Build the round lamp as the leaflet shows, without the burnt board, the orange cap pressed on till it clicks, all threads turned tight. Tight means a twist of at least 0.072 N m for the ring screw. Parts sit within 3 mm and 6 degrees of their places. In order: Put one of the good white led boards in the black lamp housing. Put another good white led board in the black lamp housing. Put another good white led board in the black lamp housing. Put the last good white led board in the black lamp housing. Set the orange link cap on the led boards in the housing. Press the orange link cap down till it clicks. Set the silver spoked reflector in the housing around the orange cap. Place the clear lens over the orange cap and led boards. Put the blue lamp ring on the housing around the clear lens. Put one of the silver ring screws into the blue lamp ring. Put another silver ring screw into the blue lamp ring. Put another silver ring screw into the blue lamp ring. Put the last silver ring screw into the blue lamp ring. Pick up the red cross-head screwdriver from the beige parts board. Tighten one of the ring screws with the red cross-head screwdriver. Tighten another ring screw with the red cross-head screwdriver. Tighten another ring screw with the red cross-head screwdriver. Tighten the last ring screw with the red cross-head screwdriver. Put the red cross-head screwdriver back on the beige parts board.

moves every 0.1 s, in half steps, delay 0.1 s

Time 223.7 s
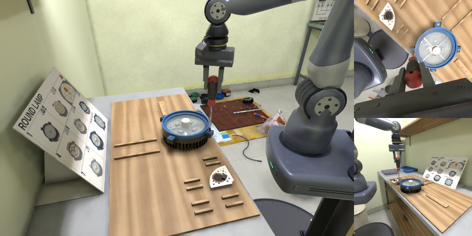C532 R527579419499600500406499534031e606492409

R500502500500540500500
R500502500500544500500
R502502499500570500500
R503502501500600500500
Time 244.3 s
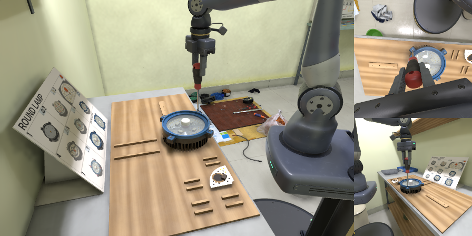C532 R518579453499600500537500407031e591494417

R499504503500618500500
R500504504498618501500
R500504504500618500500
R502504503500618500500
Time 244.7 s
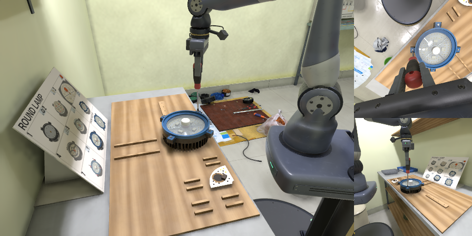C532 R518579453499600500454500411031e591494417

R502504503500618500500
R502504503500616500500
R501504502500616500500
R503504501500616500500
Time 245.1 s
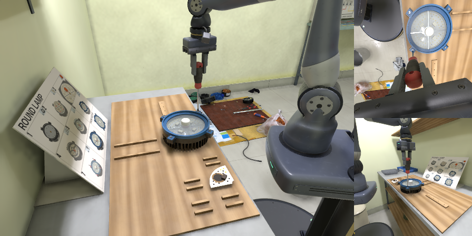C532 R518579454500600501403500477031e591494418

R503504501500616500500
R503504501500618500500
R504504500500618500500
R504504500500618500500
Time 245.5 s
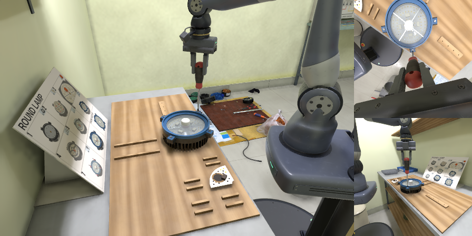C532 R519579454500600501419500558031e591494417

R503504498500616500500
R502504499500616500500
R501504497500618500500
R501502497500608500500
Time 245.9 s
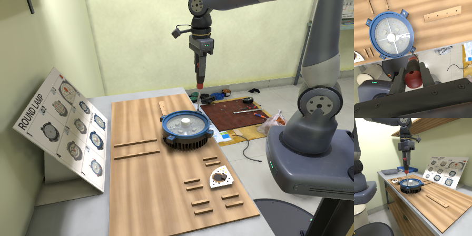C532 R519579453500600500491500600031e591493417

R502496499500560500500
R501490502500506500500
R501490502500450500500
R501494502500408500500
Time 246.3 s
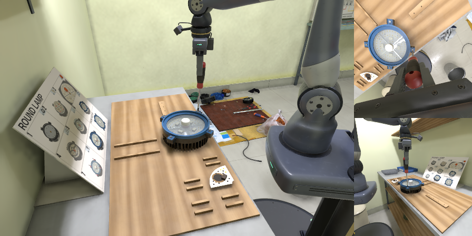C532 R519578453501600500501500600031e592493417

R499498503500390500500
R499498503498386501500
R498500501498388501500
R498498501501388502500
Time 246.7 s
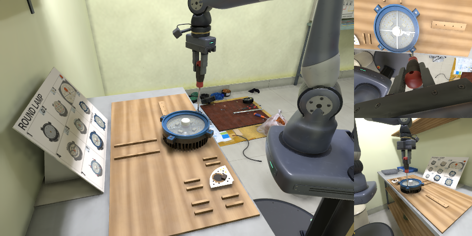C532 R519578454500600500427500569031e591493417

R498498501501386502500
R498498501500388500500
R498500501500386500500
R500500500500386500500
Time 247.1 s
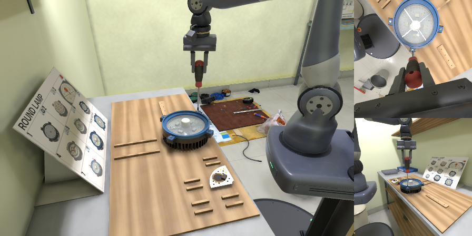C532 R518578454500600500400500491031e591494417

R499500498500386500500
R499498498500386500500
R499498498501388502500
R501500497501388502500
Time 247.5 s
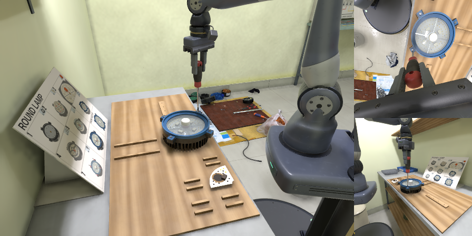C532 R518578453499600500440500420031e591494417

R501500497500386500500
R502498499500388500500
R502498499500386500500
R503500498500386500500
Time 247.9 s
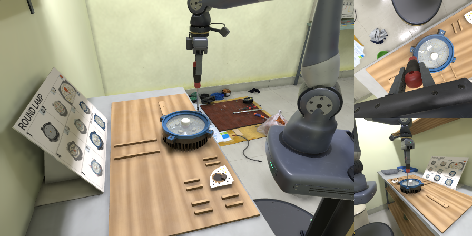C532 R518578453499600500521500402031e591493417

R502500499501388502500
R502498499501386502500
R503498498501388502500
R504500500500394500500
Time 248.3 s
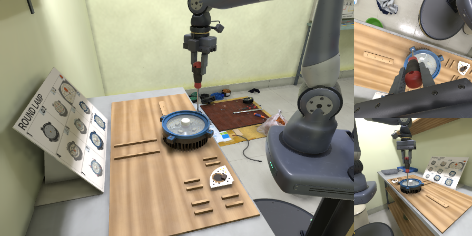C532 R518578452499600499587500451031e592493417

R503506501500434500500
R501512502
hold
R502504499500500500500
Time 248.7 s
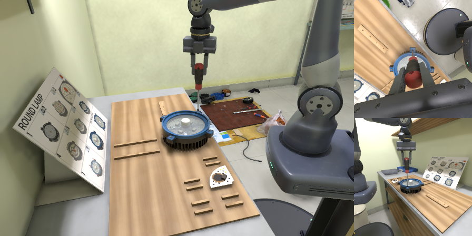C532 R518579452500600499598500478031e591493417

hold
hold
R498502501500548500500
R498504501500596500500
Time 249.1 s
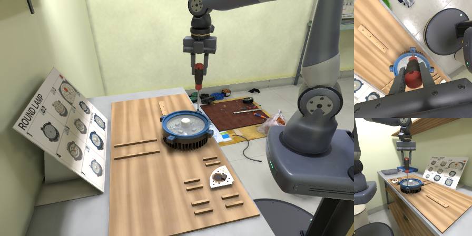C532 R518579452500600499594500466031e591494417

R498504501500616500500
R498502501500618500500
R499504503500616500500
R499504503498618501500
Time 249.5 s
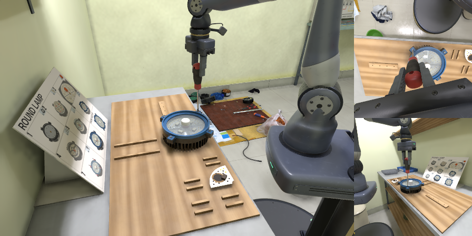C532 R518579453499600500537500407031e591494417

R500504504498616501500
R499504503500618500500
R499504503500618500500
R502504503500616500500
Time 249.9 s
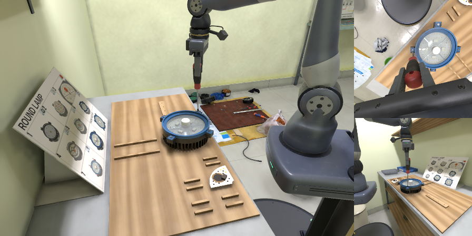C532 R518579453499600501454500411031e591494417

R502504503498616501500
R502504503500618500500
R503504501500616500500
R503504501500614500500
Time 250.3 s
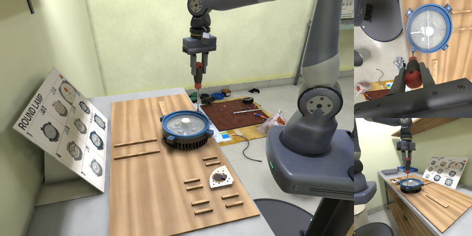C532 R518579454500600501403500477031e591494418

R503504501500618500500
R503504501500618500500
R504504500500618500500
R503504498500616500500
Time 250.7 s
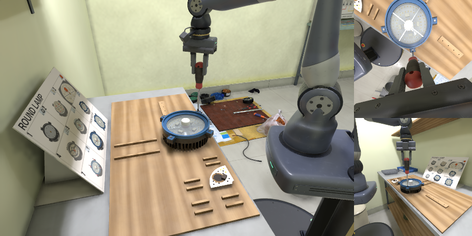C532 R519579454500600500419500558031e591494417

R502504499500618500500
R502502499500618500500
R502504499500616500500
R501502497500606500500
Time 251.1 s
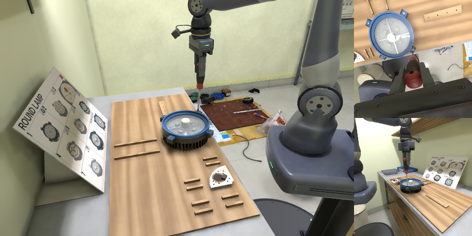C532 R519579453500600500491500600031e591494417

R502496499500560500500
R502490499500506500500
R501490502501448502500
R499494503501408502500
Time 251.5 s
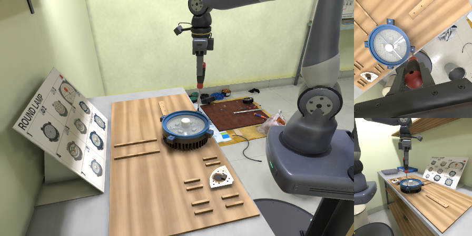C532 R519578453500600500501500600031e592493417

R499498503500390500500
R499498503500388500500
R499498503500388500500
R498498501500388500500
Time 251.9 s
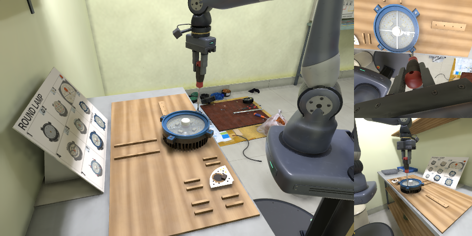C532 R519578454500600500426500568031e591493417

R498500501500388500500
R498500501500386500500
R498500501500388500500
R499498498500388500500
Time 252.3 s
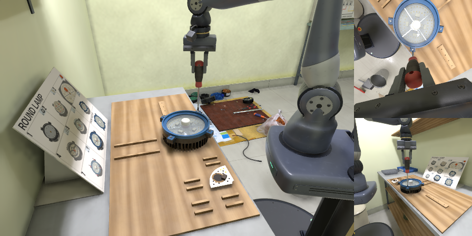C532 R518578454500600501400500491031e591494417

R499498498500386500500
R499500498499384503500
R499500498498388501500
R501498497500386500500
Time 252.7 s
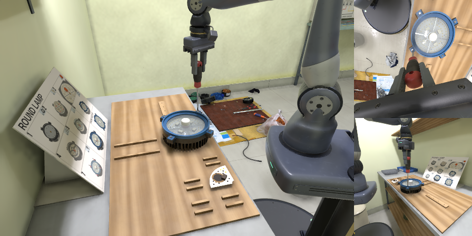C532 R518578453499600500441499419031e591494417

R501498497503386501500
R502500499501388502500
R502500499500388500500
R502498499500386500500
